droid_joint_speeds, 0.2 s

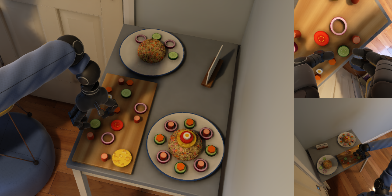R joints 27 132 -20 137 -69 34 -44, 350 -569 46, -1 0 -100, -98 18 1, 47, tips 0 -36 159, 15 34 160, -15 34 160. Torso joints 388. Base. Camera 54 -1270 1181, 36 48 -80, 81 -58 2

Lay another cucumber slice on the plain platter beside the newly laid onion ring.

[0.01, 0.00, -0.02, 0.00, 0.01, 0.01, 0.04, 0.69, 0.000, 0.000, 0.000, 0.000, 0.000, 0.000, 0.000, 0.000, 0.000, -0.001, 0.000, 0.000, 0.00]
